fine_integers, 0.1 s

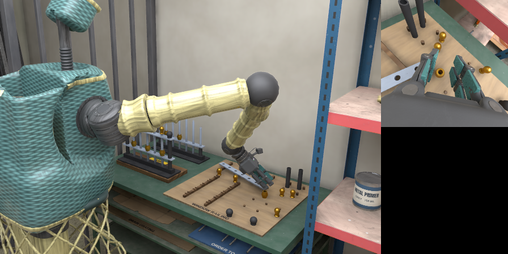R 706 -464 89, 41 -57 -71, -82 -57 -1, 37. Base. Camera -709 -1331 915, 69 65 -33, 69 -73 0
70632,-46389,8862,23255,-12165,9625,3734,0,0,0

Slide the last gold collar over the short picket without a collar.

70618,-46387,8679,23259,-12158,9627,3735,8,0,5
